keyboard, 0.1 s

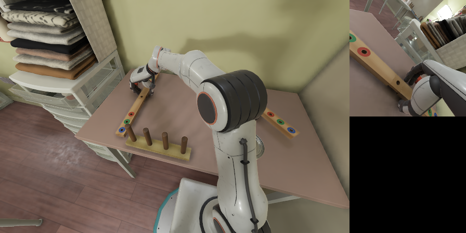R -184 533 622, 2 97 24, -97 -4 25, 61, tips 22 25 177, 34 108 178, 9 108 178, -14 57 94, -30 55 85. Camera 558, 0 78 63, 100 0 0

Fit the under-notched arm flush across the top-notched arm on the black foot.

-
